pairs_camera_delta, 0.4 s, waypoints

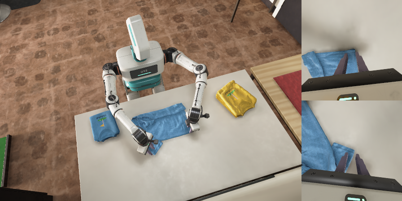R 6 340 1298, 27 54 80, -38 82 -43, 32. L 279 200 1357, 7 48 87, 27 84 -48, 32. Base. Camera 1344, -7 -49 -87

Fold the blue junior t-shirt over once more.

R: position x=+7 y=+17 z=+25 rotation rx=-0.4 ry=+0.3 rz=+0.3 | L: position x=+3 y=+17 z=+22 rotation rx=-0.4 ry=+0.1 rz=-0.1 | base forward=+0 left=+0 turn_left=+0.0
